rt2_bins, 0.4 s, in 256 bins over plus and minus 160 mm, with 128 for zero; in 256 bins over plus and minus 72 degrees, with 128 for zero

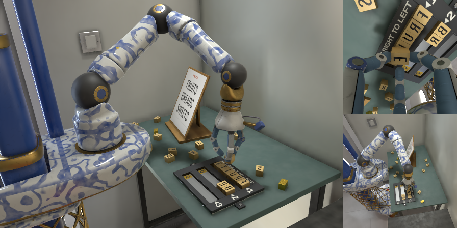R 401 -203 81, -10 0 -99, -99 0 10, 29, tips 0 -24 146, 21 13 146, -15 9 145. Base. Camera -68 -804 523, 40 84 -36, 89 -46 -8

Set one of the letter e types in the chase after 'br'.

0 91 114 117 122 130 85 231 128 128 128 129 127 129 128 128 128 128 128 128
